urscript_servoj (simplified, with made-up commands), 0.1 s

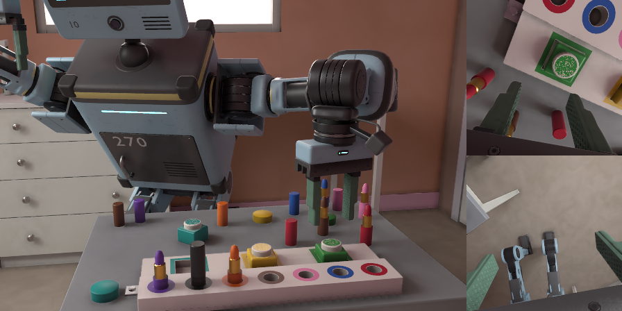R joints 163 34 -78 96 -57 115 -108, 455 -166 302, 0 0 -100, 0 -100 0, 110. L joints 148 72 -100 91 -84 97 -127, 532 485 73, 0 0 -100, 55 -84 0, 52. Torso joints 187. Base. Camera 1234 485 346, -94 -22 -25, -22 98 -1
right: servoj([2.8444, 0.6020, -1.3638, 1.6739, -0.9929, 2.0103, -1.8860])
right: rq_move(0)
left: servoj([2.5884, 1.2498, -1.7415, 1.5954, -1.4724, 1.6981, -2.2208])
left: rq_move(135)
set_torso([0.187])
set_base([0.000, 0.000, 0.0000])

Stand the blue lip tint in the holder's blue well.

left: servoj([2.6361, 1.3735, -1.6981, 1.7768, -1.4510, 1.7894, -1.8402])
left: rq_move(181)
set_base([0.000, 0.000, 0.0001])
